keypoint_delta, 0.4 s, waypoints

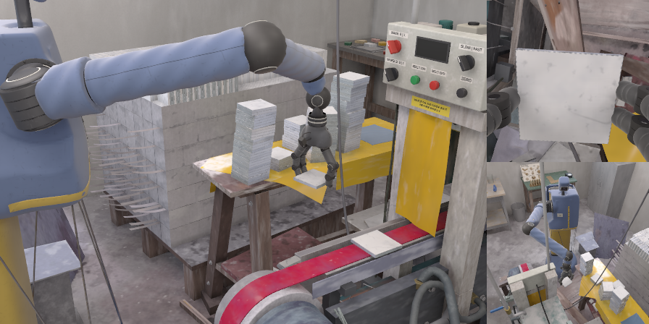R 228 734 1624, 0 100 1, -68 0 74, 94, tips 0 -60 177, 15 57 178, -15 57 178. Base. Camera 1655, 0 39 92, 100 1 0

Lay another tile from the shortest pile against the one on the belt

R505503400484501507513501493t500519499i500483499m500483499 B500500500
